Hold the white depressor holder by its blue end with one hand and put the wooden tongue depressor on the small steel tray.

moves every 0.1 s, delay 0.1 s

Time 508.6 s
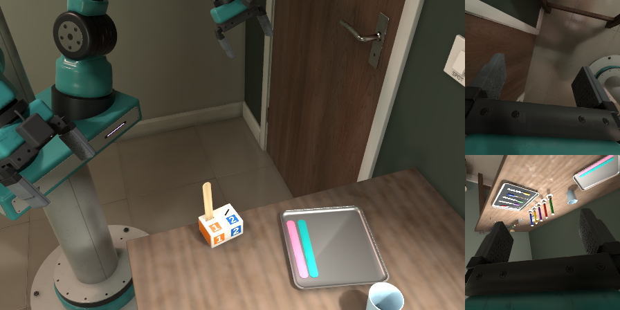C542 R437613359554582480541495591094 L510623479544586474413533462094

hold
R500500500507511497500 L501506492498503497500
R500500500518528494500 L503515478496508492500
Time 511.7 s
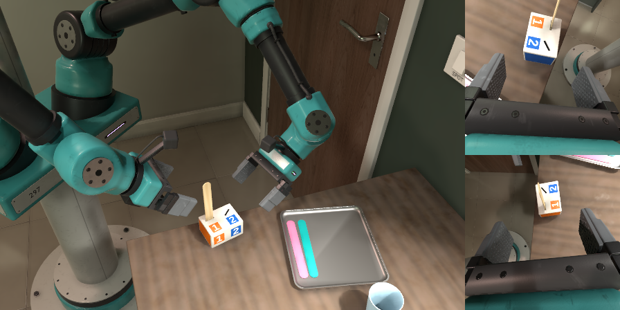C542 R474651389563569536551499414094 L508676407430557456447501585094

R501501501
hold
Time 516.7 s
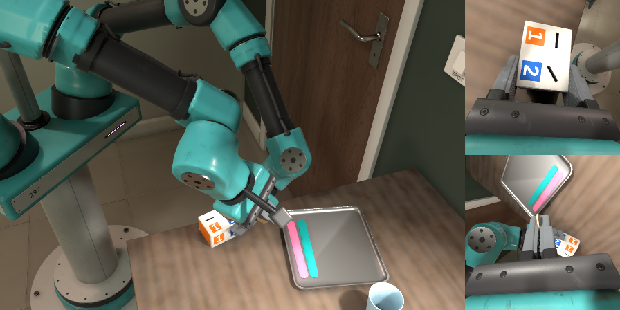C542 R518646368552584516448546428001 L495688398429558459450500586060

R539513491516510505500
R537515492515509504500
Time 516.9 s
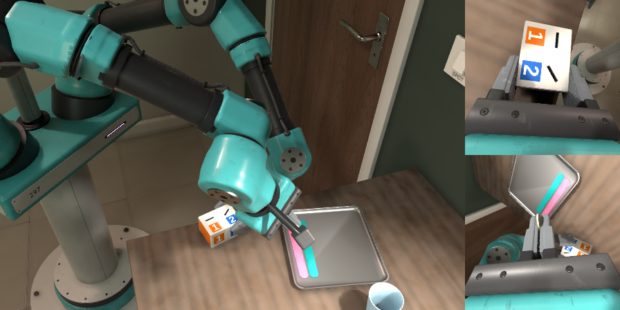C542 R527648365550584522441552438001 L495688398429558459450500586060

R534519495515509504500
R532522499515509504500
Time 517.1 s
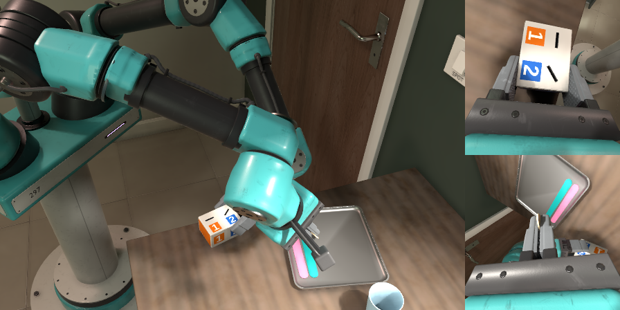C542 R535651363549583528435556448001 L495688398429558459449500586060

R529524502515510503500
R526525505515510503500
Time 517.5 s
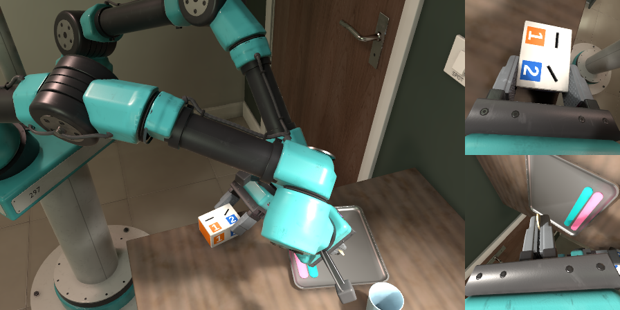C542 R547661364549578540426561472001 L495688398429558459450500586060

R518527517515509504500
R516527519515509505500
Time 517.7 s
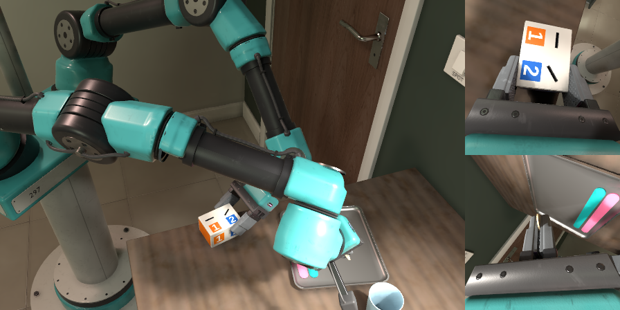C542 R552667367549574546422561485001 L495688398429558459449500586060

R515526521515509505500
R513524522514509505500
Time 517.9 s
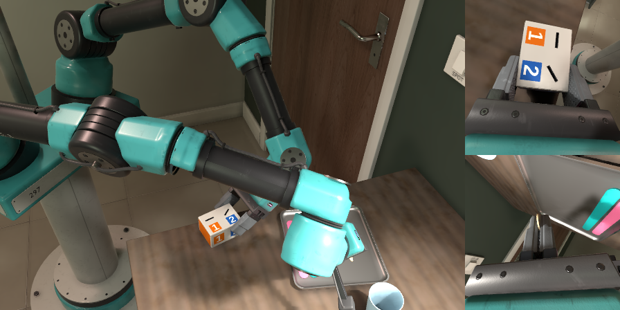C542 R555673371549571551419559497001 L495688398429558459449500586060

R507515514509505503500
R502505505
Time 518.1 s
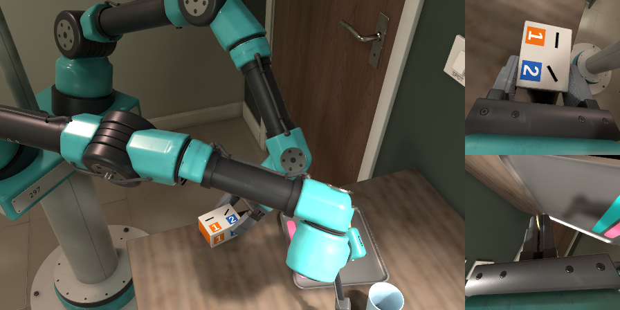C542 R558679376550567555417555509001 L495688398429558459450500586060

hold
hold
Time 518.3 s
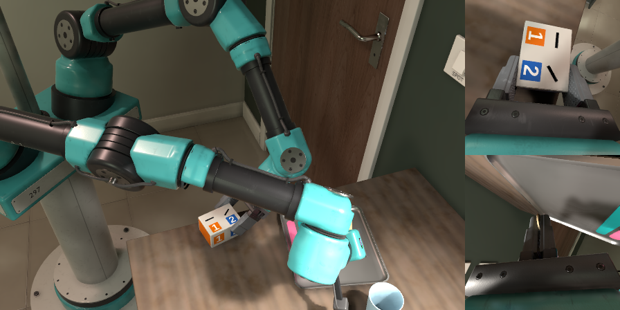C542 R559680377550566556417554511001 L495688398429558459450500586060

R497508497
R495516495500499500500
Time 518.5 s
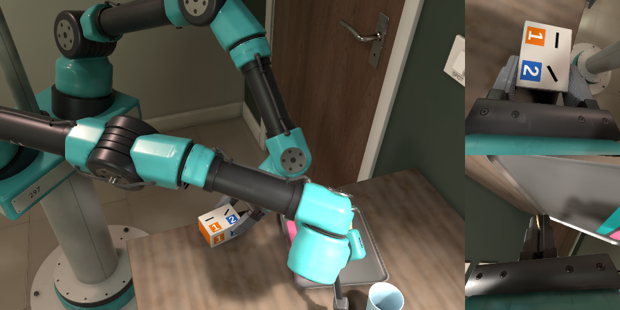C542 R559680377550566556417554511001 L495688398429558459449500586060

R496516496
R498510499
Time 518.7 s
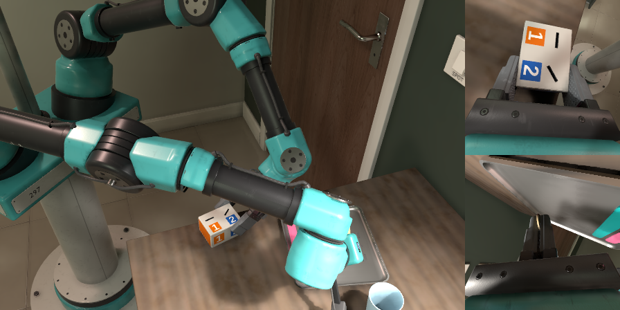C542 R558683376550566556417554511001 L495688398429558459450500586060

R499505499
hold
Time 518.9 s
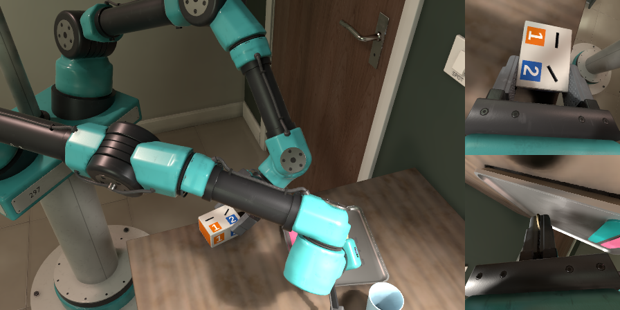C542 R557686376550566557417554511001 L495688398429558459449500586060

hold
hold
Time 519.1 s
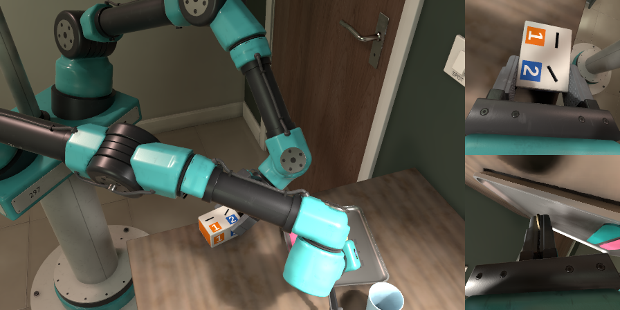C542 R557686376550566556417554511001 L495688398429558459449500586060

R500500501500500500515
hold
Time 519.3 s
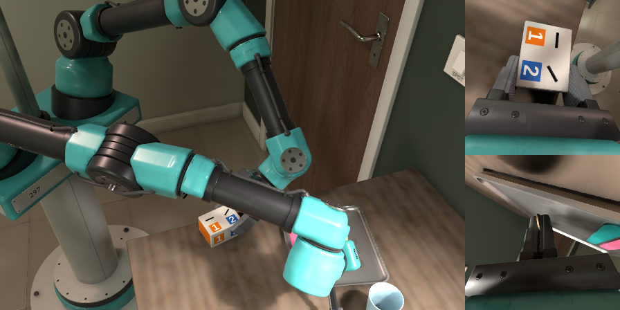C542 R557686376550566556417554511001 L495688398429558459449500586060

hold
hold
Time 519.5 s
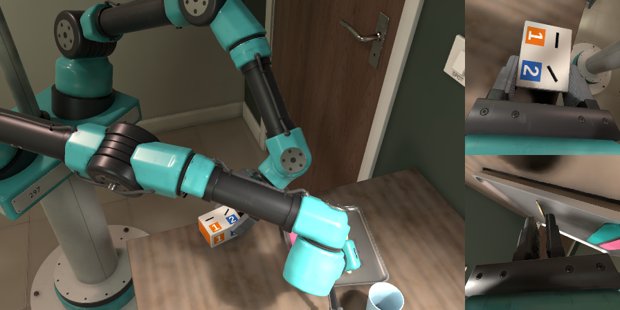C542 R557686376550566556417554511016 L495688398429558459449500586060

R500498500500500500504 L500500500500500500534
R500495500
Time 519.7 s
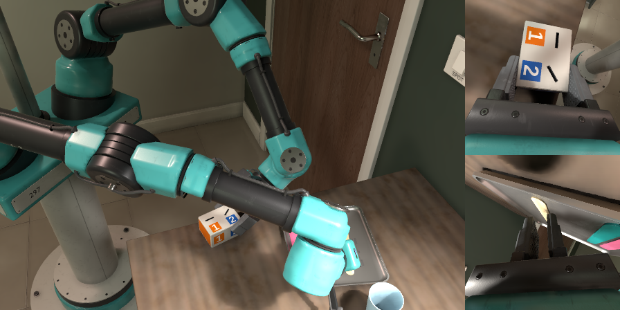C542 R557686376550566557417554511019 L495688398429558459449500586060

R500491500500500500510
R500486499
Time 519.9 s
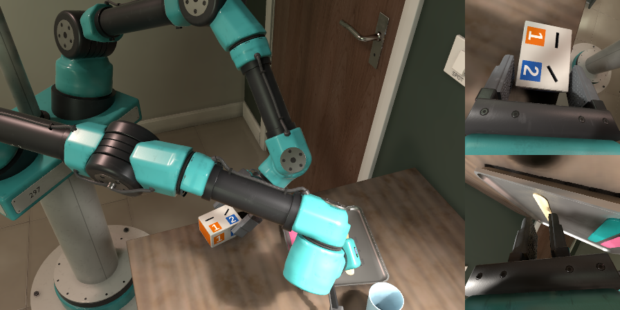C542 R557685376550566557417554511024 L495688398429558459449500586077

R500478499500500500516 L500496500
R500469500 L500489500
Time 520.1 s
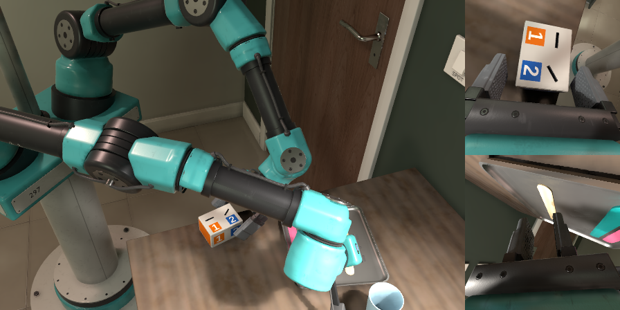C542 R557681376550566557417554511034 L495688398429558459449500586094

R496462501500500500540 L500477500
R489456501500500500540 L499465501
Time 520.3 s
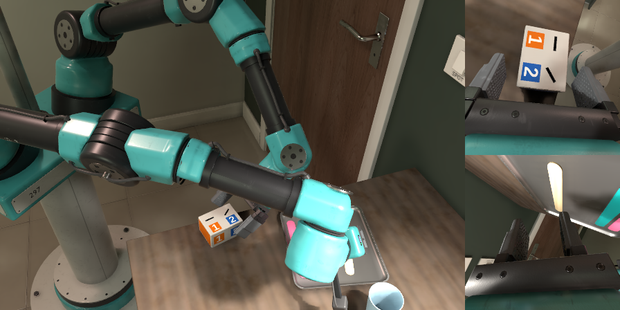C542 R557674376550566556417554511049 L495685398429558459449500586094

R482455501500500500540 L497456505
R476457501 L495452511
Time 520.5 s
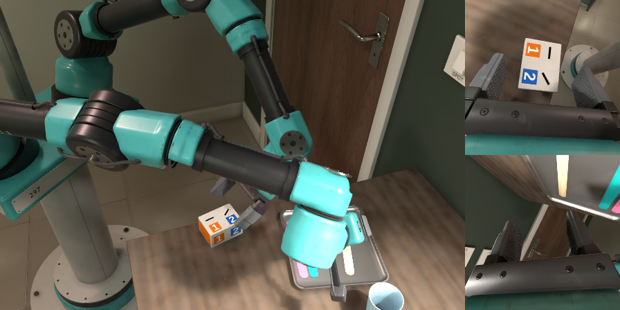C542 R554664376550566556417554511067 L495676399429558459449500586094

R474464501 L492453517
R474470501 L489455524
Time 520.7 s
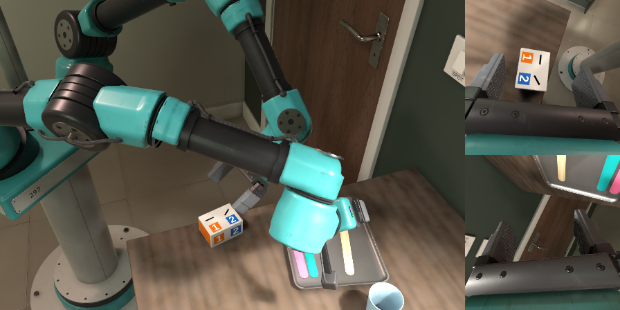C542 R549655377550565556417554511085 L494666402430558459449500586094

R482482501 L491468521
R492491501 L496485511
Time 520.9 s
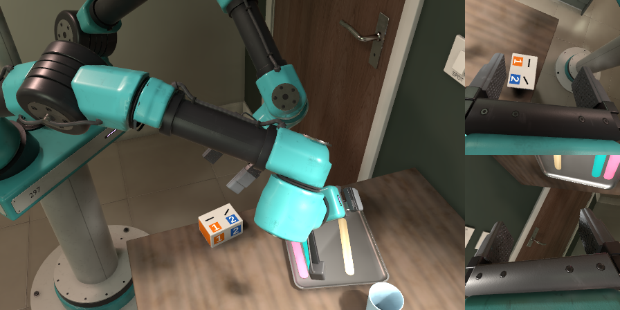C542 R543649377550565556417555511094 L491656407430558459449500586094

hold
R500500500
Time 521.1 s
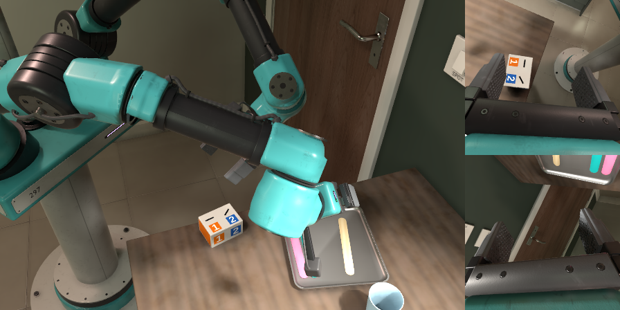C542 R542648377550565556417554511094 L491654408430558459449500586094

hold
hold
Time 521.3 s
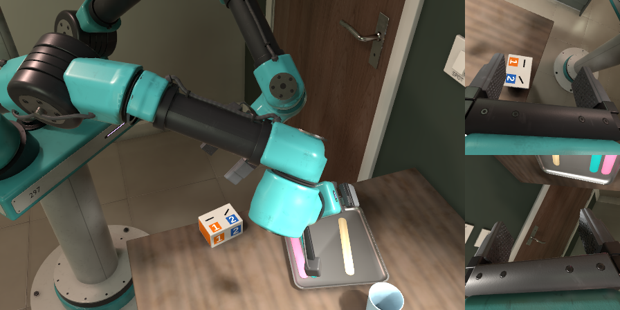C542 R542648377550566557417554511094 L491654408429558459449500586094

hold
hold
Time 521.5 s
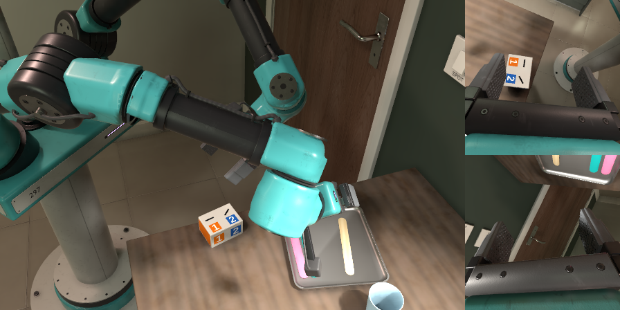C542 R542648377550566557417554511094 L491655408429558459449500586094

hold
hold
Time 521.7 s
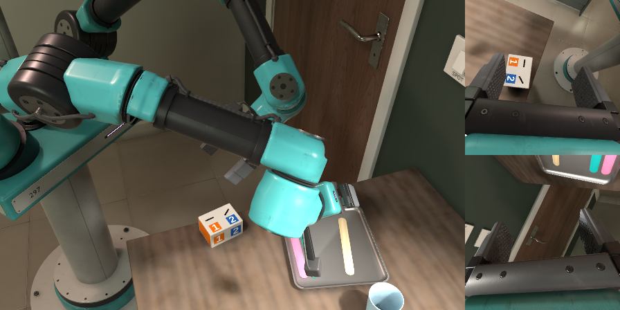C542 R542648377550566557417554511094 L491655408429558459449500586094

hold
hold
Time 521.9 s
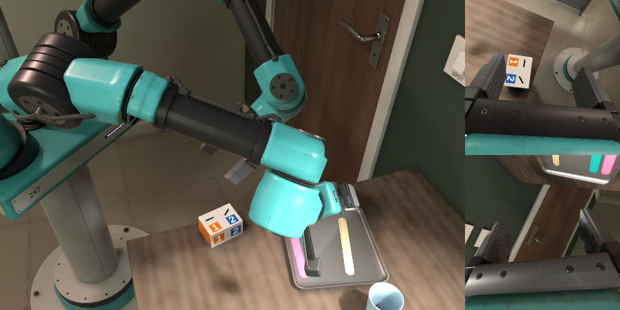C542 R542649377550566557417554511094 L491655408429558459449500586094

done
